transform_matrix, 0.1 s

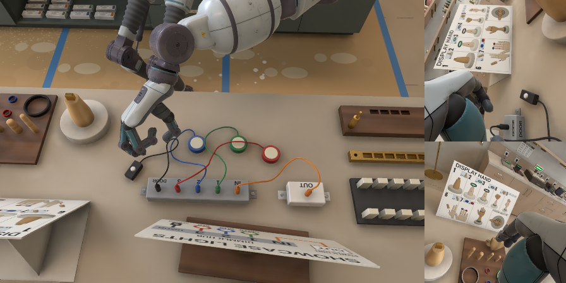R 596 72 322, 0 0 -100, 100 0 0, 119, tips 21 -14 152, 30 130 154, 6 130 155. L 698 474 113, 31 43 -85, -86 51 -6, 29, tips 24 -24 133, 25 -91 135, 8 -54 92. Camera 975 750 820, -44 -20 -88, -42 91 0
right matrix: 0.000 1.000 -0.001 0.596 1.000 0.000 0.001 0.072 0.001 -0.001 -1.000 0.322; gripper: 0.119; thumb: 0.021 -0.014 0.152; index: 0.030 0.130 0.154; middle: 0.006 0.130 0.155
left matrix: -0.410 -0.857 0.314 0.698 -0.742 0.513 0.431 0.474 -0.530 -0.056 -0.846 0.113; gripper: 0.029; thumb: 0.024 -0.024 0.133; index: 0.025 -0.091 0.135; middle: 0.008 -0.054 0.092

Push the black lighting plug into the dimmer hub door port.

right matrix: 0.000 1.000 -0.001 0.597 1.000 0.000 0.000 0.072 0.000 -0.001 -1.000 0.322
left matrix: -0.443 -0.865 0.234 0.668 -0.802 0.500 0.328 0.502 -0.400 -0.042 -0.915 0.146; gripper: 0.028; thumb: 0.024 -0.025 0.134; middle: 0.008 -0.054 0.093
